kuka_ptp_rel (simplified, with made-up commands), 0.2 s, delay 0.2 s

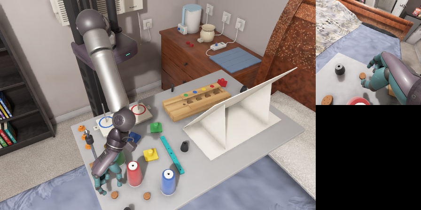R joints 30 65 12 62 111 -43 -51, 676 -370 44, 36 -6 -93, -17 -99 0, 24, tips 15 20 125, 15 74 125, 7 44 74, -10 41 66, -21 39 59. Torso joints 699. Base. Camera 1052 -483 754, -55 48 -68, 66 75 -1

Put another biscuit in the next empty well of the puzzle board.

PTP_REL {A1 -0.32, A2 1.71, A3 -0.22, A4 -1.29, A5 -0.41, A6 0.26, A7 0.54}
GRIP(15.1)
SET_thumb({thumb_x 0.4, thumb_y 4.0, thumb_z -0.5})
SET_index({index_x 1.3, index_y -3.5, index_z -0.4})
SET_middle({middle_x 0.0, middle_y 0.0, middle_z -1.1})
SET_little({little_x -0.4, little_y 1.3, little_z -0.1})
